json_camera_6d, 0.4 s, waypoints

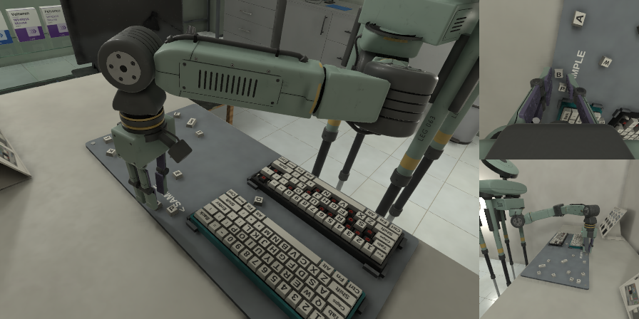R -158 58 531, -8 78 63, 53 -50 68, 26. Camera 440, 8 -78 -62
{"arm": {"position": [-0.158, 0.058, 0.531], "rotation": [-0.843, -0.388, 0.373, 0.532, -0.498, 0.685], "gripper": 0.026}}

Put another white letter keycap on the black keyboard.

{"arm": {"position": [-0.160, 0.073, 0.542], "rotation": [-0.847, -0.384, 0.367, 0.525, -0.500, 0.689], "gripper": 0.026}}
